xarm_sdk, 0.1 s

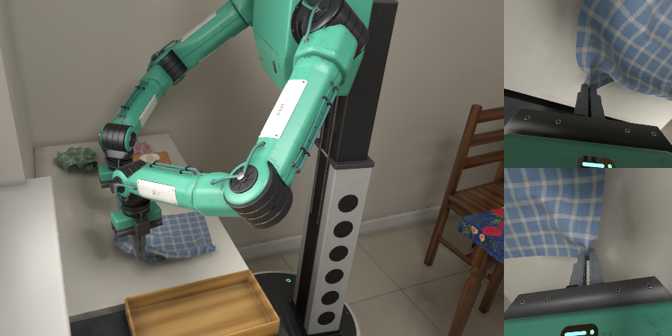R 537 12 852, 0 0 -100, 99 16 0, 6. L 500 226 849, -1 0 -100, -95 -32 1, 2. Base. Camera 501 1206 1633, -24 -84 -49, -97 23 7
right.set_servo_cartesian([537.4, 12.3, 851.8, 179.7, 0.1, 98.9])
right.set_gripper_position(49)
left.set_servo_cartesian([500.4, 225.7, 848.9, 179.4, 0.4, -71.2])
left.set_gripper_position(14)
base.move(0.0, 0.0, 0.0)

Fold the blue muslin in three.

right.set_servo_cartesian([540.1, 11.8, 862.8, 179.2, -0.2, 99.4])
right.set_gripper_position(34)
left.set_servo_cartesian([502.3, 226.4, 859.8, 179.8, 0.2, -72.7])
left.set_gripper_position(0)
